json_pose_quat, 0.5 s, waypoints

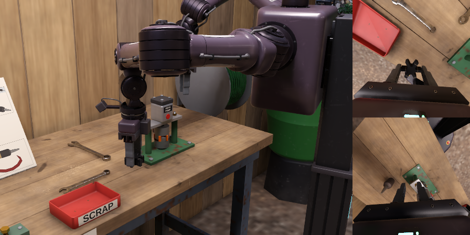R 415 -65 202, 1 0 -100, -67 74 -1, 30. L 389 306 100, 0 -1 -100, 24 -97 1, 54. Base. Camera -168 1164 578, 42 -84 -33, -89 -45 1
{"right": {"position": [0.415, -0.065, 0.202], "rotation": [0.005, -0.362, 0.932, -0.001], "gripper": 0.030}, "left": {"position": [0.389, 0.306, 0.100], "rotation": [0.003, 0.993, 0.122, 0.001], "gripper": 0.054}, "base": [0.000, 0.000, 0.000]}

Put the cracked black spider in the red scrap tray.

{"right": {"position": [0.376, -0.162, 0.219], "rotation": [0.002, -0.362, 0.932, -0.001]}, "left": {"position": [0.425, 0.405, 0.117], "rotation": [0.001, 0.993, 0.122, 0.000], "gripper": 0.049}}
